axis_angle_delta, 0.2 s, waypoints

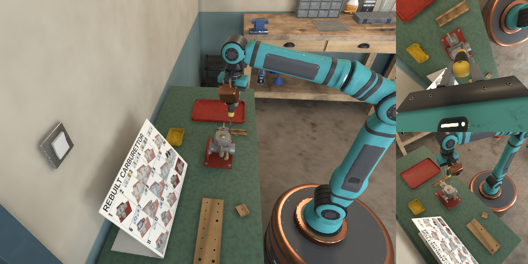R 574 34 286, 0 0 -100, -100 -4 0, 31. Camera 338 846 871, 33 -67 -66, -91 -41 -4

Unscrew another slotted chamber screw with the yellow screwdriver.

position: -0.1 -0.1 0.0; rotation: 0.00 0.00 1.00 33.5; gripper: 2.2
